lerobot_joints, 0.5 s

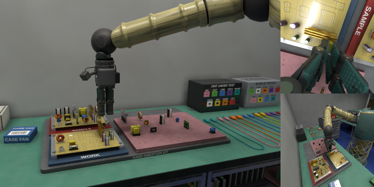R joints 118 25 56 85 118 73 -28, 841 -89 117, 0 0 -100, 97 -25 0, 7. Torso joints 570. Camera 144 251 359, 80 -56 -23, -57 -82 3
{"j1.pos": 117.8, "j2.pos": 24.7, "j3.pos": 55.7, "j4.pos": 85.0, "j5.pos": 118.2, "j6.pos": 72.8, "j7.pos": -27.5, "grip.pos": 6, "t1.pos": 569.6}

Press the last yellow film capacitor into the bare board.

{"j1.pos": 115.3, "j2.pos": 15.8, "j3.pos": 56.8, "j4.pos": 81.5, "j5.pos": 119.6, "j6.pos": 70.5, "j7.pos": -22.4, "grip.pos": 0, "t1.pos": 569.5}
